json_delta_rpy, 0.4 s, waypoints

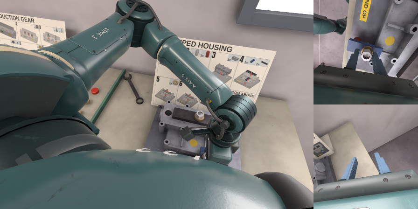R 452 -297 1053, 70 7 -71, 9 -100 -1, 47. L 309 23 961, -6 -4 -100, 90 42 -7, 35. Base. Head 38 52. Camera 88 46 1420, 49 38 -79, 62 -79 0

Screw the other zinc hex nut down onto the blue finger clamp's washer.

{"right": {"position": {"x": 0.2, "y": 0.4, "z": -0.1}}, "left": {"position": {"x": 0.1, "y": -0.1, "z": 0.0}, "rotation": {"roll": 3.5, "pitch": 0.5, "yaw": 50.3}}, "base": {"forward": 0.0, "left": 0.1, "turn_left": 0.0}}
